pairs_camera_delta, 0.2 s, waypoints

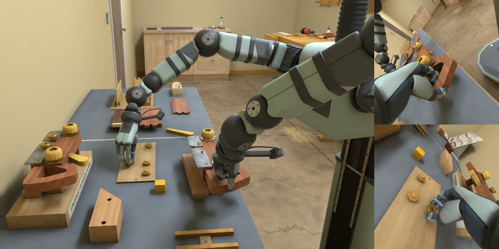R -179 110 1007, -1 93 37, -27 35 -90, 18, tips 13 24 104, 20 55 106, 5 53 105, -9 34 54. L 98 142 780, 0 93 37, 14 37 -92, 18, tips 13 -25 104, 20 -58 105, 5 -54 105, -8 -33 53. Base. Camera 1357, 0 -93 -37

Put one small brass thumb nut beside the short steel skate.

R: position x=+0 y=+0 z=+0 grip=-16 thumb thumb_x=+2 thumb_y=+22 thumb_z=-8 index index_x=-2 index_y=-13 index_z=-4 middle middle_x=+0 middle_y=-9 middle_z=-4 ring ring_x=+0 ring_y=+0 ring_z=-2 | L: position x=+0 y=+0 z=+0 rotation rx=+0.0 ry=+0.0 rz=+0.0 grip=-15 thumb thumb_x=+1 thumb_y=-22 thumb_z=-8 index index_x=-1 index_y=+13 index_z=-4 middle middle_x=+0 middle_y=+11 middle_z=-4 ring ring_x=+0 ring_y=+0 ring_z=-1
